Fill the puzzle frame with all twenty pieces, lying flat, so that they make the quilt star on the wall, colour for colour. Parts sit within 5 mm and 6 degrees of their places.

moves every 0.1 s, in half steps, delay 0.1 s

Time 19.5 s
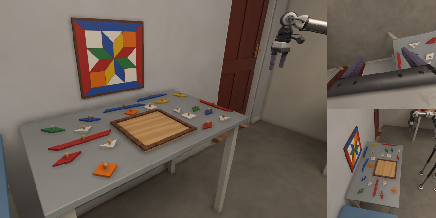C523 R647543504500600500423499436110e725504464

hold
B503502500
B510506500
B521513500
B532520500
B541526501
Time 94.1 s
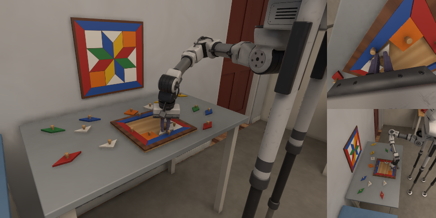C523 R503606443499598518400499496012e549520505

R500494500
R500498500
R500498500
hold
hold
hold
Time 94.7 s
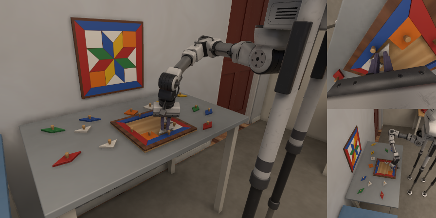C523 R503605443499598517400499496012e550519505

R499500499489494500500
R499498496477490499500
R499498496470488500500
R499500496472490499500
R499504499482494498500
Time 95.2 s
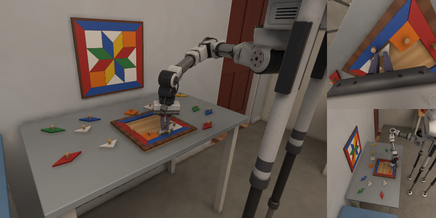C523 R503604442498600502401498489012e557520508

R500506500
R500508500
R500508500
R503510497
R504512496
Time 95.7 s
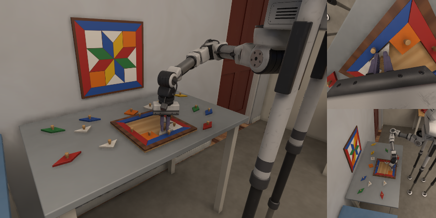C523 R503606442499600496401499488012e560523510

R504510496
R501508499
hold
hold
R500504500500500500514
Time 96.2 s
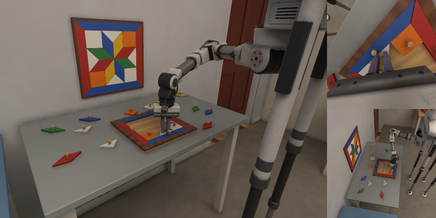C523 R504608441499600497401499488012e560524509

hold
hold
hold
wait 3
R500486500
R501472501
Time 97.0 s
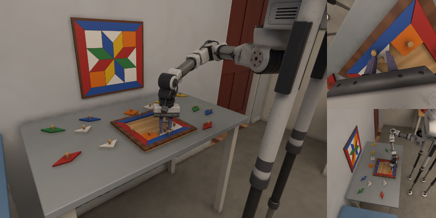C523 R503608441499600497401499488026e560524509

R505458506
R514456515
R533468535
R553486557499502499500e587486523
R572496580e621486524
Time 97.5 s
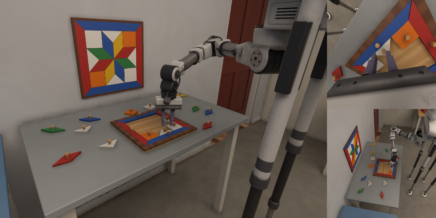C523 R507599444499600497401498488026e566518511

R585500593500502500500e641480516
R593500599501502499500e654474506
R594500601501504499500
R593500599
R593500599501502499500
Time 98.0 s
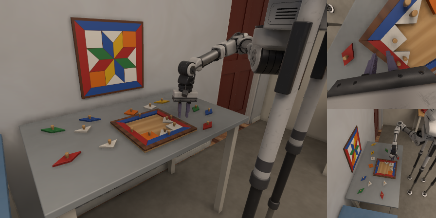C523 R528599467499600497400499490026e601513514

R594500601501502499500
R594500601503504497500
R593502599
R592506598501502499500e597486445
R588510591e578496449
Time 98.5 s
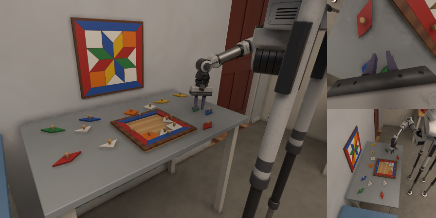C523 R551599493499600498400499493026e634505503

R578512580501502499500e559498458
R556510560
R534508536
R515506516
R505504506
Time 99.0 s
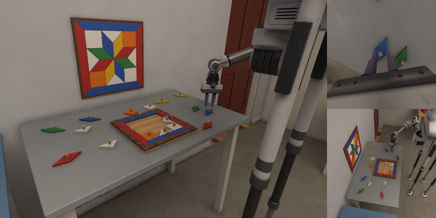C523 R567601510499600499400499494026e648504494

hold
hold
hold
R497510500499502499500
R496520498
R496526498
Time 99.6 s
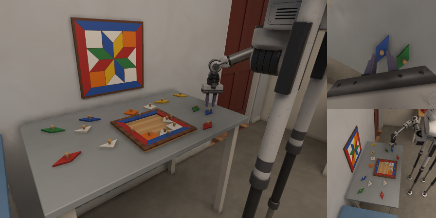C523 R568602511500600499400500494026e648505494

R499526499
R500520500
R500514500
hold
hold
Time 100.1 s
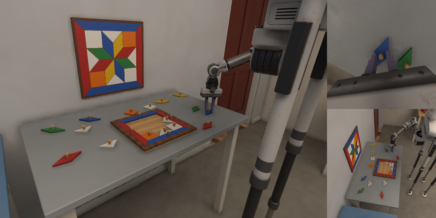C523 R568608511500600498400500495026e646508496

hold
R500500500500500500474
hold
hold
hold
hold
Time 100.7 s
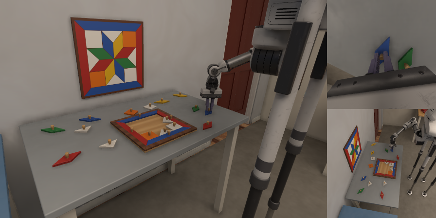C523 R568608511500600498400500495012e646509496

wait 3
R500490500
R499478499
R490462493500506500500
R477452481500514500500
R453448462500528500500
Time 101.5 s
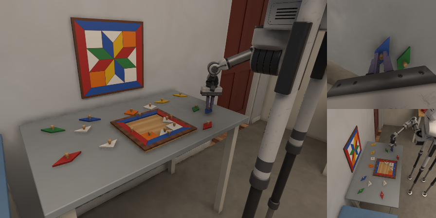C523 R567604511500600498400500496012e646506495

R431454444500542500500
R412470426500556500500
R395484415501566501500
R390496409501570501500
R388498407500572503500
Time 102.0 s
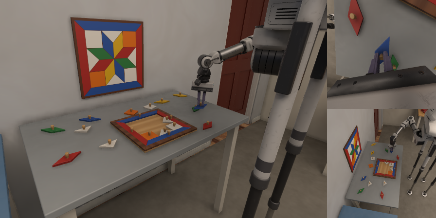C523 R549595495500600499406501535012e632502503

R388500407499572501500e364534548
R388500407499572501500
R388500407500570503500
R393502409500570503500
R398506415499566501500
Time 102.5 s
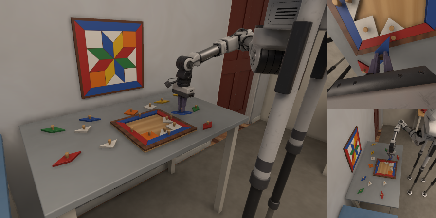C523 R521594472500600499444501583012e597509514

R409512424499560501500
R430522440500546500500
R452530460501532501500
R477530481501518501500
R492526494
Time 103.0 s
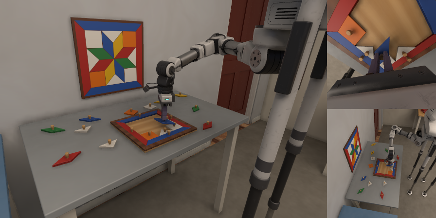C523 R501599454500600499486501599012e567516512

R499516499
R500510500
hold
hold
hold
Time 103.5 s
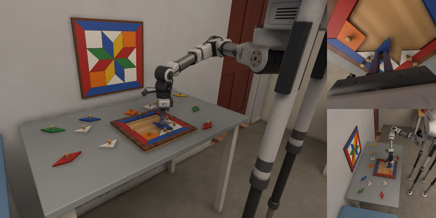C523 R500603454499600499489500599012e565519511

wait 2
R500502500497498500500
R501506501
R501510501
R503510500
R503510497
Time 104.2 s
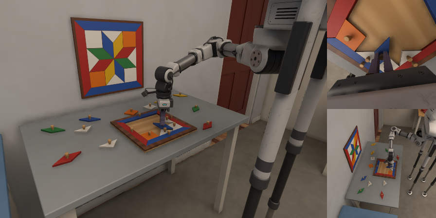C523 R500604454499600498489502599012e566520511

R504510496
R504510496
R503508497
hold
R500502500
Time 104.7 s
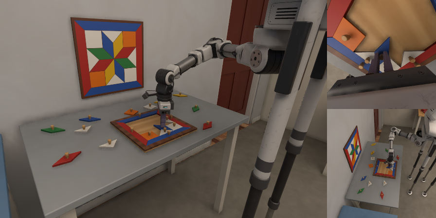C523 R501606453499600498489502599012e566521511

hold
hold
R500502500500500500514
hold
hold
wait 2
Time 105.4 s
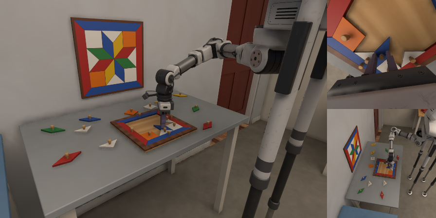C523 R501606453499600498488502599026e566521511

hold
R500488500
R501474501
R503464509
R505464520
R510474546
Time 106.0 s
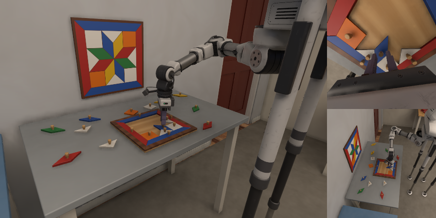C523 R501601454499600498488502599026e567519512

R517488574
R524498604
R529500621500498500500
R531500630
R531500633501498499500e574498502
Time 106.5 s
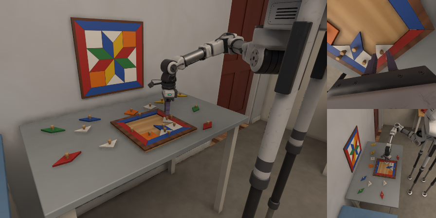C523 R506599477499600498488502599026e583514515

R531500633e565500499
R531500630e555500498
R531500630500498500500e547502497
R531500630e541506497
R531500630
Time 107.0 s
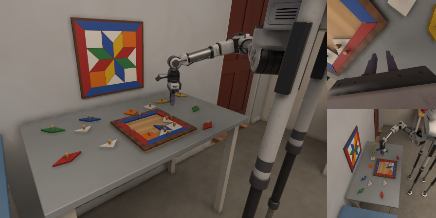C523 R514599511499600498486502599026e599514515

R531500630501498499500
R531500630
R530500628
R530500628
R528500630
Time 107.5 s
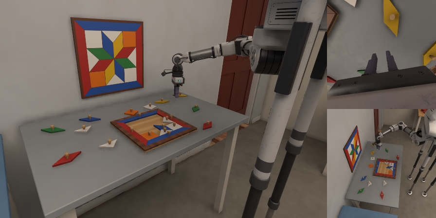C523 R521599544499600498485502599026e603517514

R530502628501498499500
R530506628
R527510620
R524514604501498501500
R516512576
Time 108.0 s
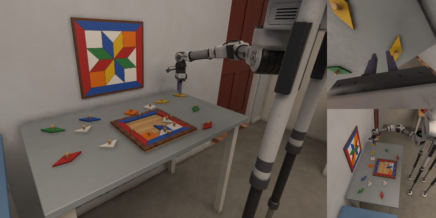C523 R528600576499600498484502599026e593523515

R511512547
R504506521
R498504507501500499500
hold
hold
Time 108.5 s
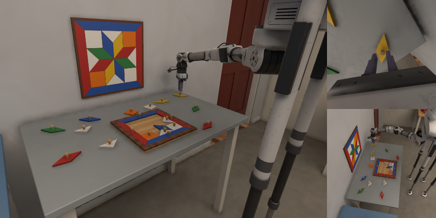C523 R530602585499600499484501599026e584527515

R500500500
hold
R500502500
R500510503
R501520504
R500526503
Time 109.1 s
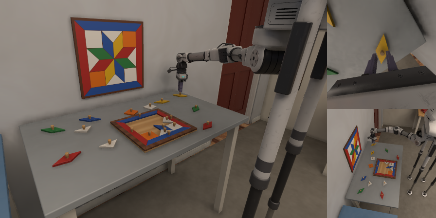C523 R530603586499600499484501599026e584528515

R499526501
R500522500
R501514501
R501506501
R500502500
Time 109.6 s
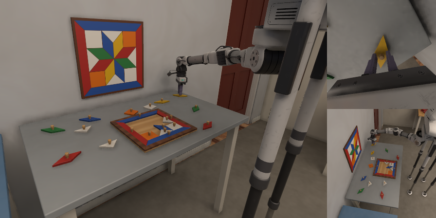C523 R530609586499600499484501599026e582531514

hold
R500500500500500500474
hold
hold
hold
hold
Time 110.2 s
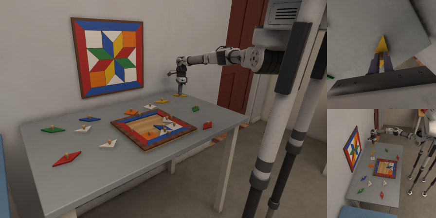C523 R530609586499600499484501599012e581531514

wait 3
R500490500
R500478497
R496462487501504501500
R492452471501508501500
R482448443500514500500
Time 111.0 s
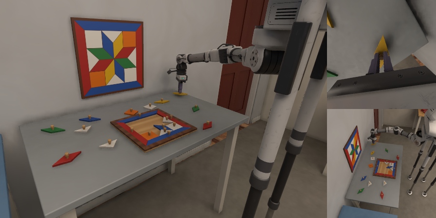C523 R530604584499600500485500599012e584528515

R474452417499520499500
R467468391500524500500
R466482376500528500500
R463494367499530501500
R460498367497532500500
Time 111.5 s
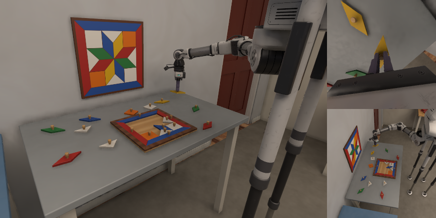C523 R523595559499600501505499600012e599517515

R460500367497532500500
R460502367499532501500
R460502367499532501500
R460500367499532501500
R460500367500530500500
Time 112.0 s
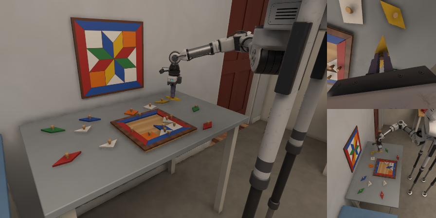C523 R514595525499600500533500595012e601511514

R460500367500530500500
R460500367499532501500
R462500369499532501500e446504501
R462500369499532501500e432504498
R462500366497532500500e421506495
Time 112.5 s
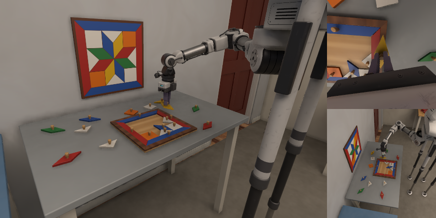C523 R504595491499600500557500582012e589509514

R460500367497532500500
R462502369499530501500
R464506374499528501500
R467512386499528501500
R475522411500522500500
